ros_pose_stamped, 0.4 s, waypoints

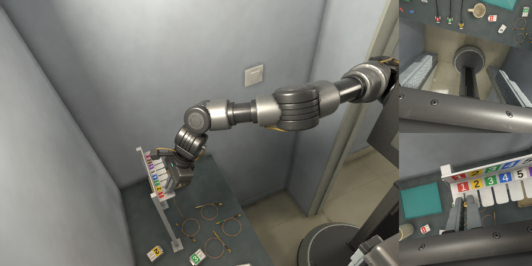R 776 -314 401, 50 -1 -87, -2 -100 0, 7. L 556 193 671, 0 0 -100, 0 -100 0, 110. Base. Camera 784 184 1145, -18 -66 -73, -92 38 -12
right_pose: {position: {x: 0.7757, y: -0.3135, z: 0.4008}, orientation: {x: 0.966, y: -0.008, z: 0.257, w: 0.002}}
right_gripper: {position: 0.0069}
left_pose: {position: {x: 0.5565, y: 0.1926, z: 0.6708}, orientation: {x: 1.000, y: 0.000, z: 0.000, w: 0.000}}
left_gripper: {position: 0.1100}
base: {forward: 0.0000, left: 0.0000, turn_left: 0.000}

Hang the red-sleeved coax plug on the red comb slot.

right_pose: {position: {x: 0.7832, y: -0.3132, z: 0.3959}, orientation: {x: 0.966, y: -0.007, z: 0.259, w: 0.003}}
right_gripper: {position: 0.0045}
left_pose: {position: {x: 0.5564, y: 0.1923, z: 0.6709}, orientation: {x: 1.000, y: 0.000, z: 0.000, w: 0.000}}
base: {forward: -0.0001, left: 0.0000, turn_left: 0.000}
